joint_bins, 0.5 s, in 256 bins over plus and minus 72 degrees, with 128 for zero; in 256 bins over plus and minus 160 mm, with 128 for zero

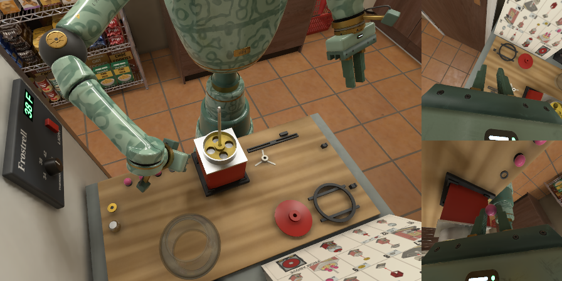R joints 75 53 -100 79 141 -92 -91, 398 -304 137, -36 34 -87, -68 -74 -1, 23. L joints 122 32 -127 126 87 -82 -44, 452 167 321, 55 13 -82, 22 -97 0, 24. Torso joints 505. Base. Camera 787 -321 792, -53 16 -84, 34 94 -4

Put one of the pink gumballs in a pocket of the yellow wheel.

144 91 127 104 147 85 119 44 128 128 128 128 128 128 128 55 129 128 128 128
